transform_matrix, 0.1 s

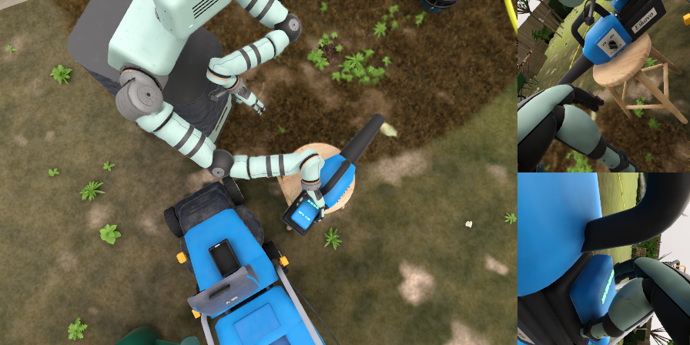R 762 -306 581, -18 -63 -76, 95 -31 4, 62, tips 10 3 104, 19 78 106, 5 79 105. L 419 -37 595, 0 0 -100, -100 0 0, 81, tips 13 10 103, 18 -89 104, 3 -89 105. Camera 641 -420 1680, -8 16 -98, 92 40 -1
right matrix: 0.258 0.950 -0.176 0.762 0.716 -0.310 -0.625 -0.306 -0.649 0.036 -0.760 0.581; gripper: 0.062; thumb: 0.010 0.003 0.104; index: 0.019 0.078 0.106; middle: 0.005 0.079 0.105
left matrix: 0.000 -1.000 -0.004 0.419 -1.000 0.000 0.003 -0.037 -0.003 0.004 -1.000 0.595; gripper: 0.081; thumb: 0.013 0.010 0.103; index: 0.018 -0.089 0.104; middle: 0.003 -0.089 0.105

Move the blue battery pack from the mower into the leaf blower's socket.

right matrix: 0.263 0.949 -0.173 0.760 0.716 -0.313 -0.624 -0.305 -0.646 0.040 -0.762 0.581; gripper: 0.047; thumb: 0.010 0.029 0.101; index: 0.017 0.062 0.106; middle: 0.004 0.071 0.104
left matrix: 0.000 -1.000 -0.004 0.418 -1.000 0.000 0.003 -0.037 -0.003 0.004 -1.000 0.595
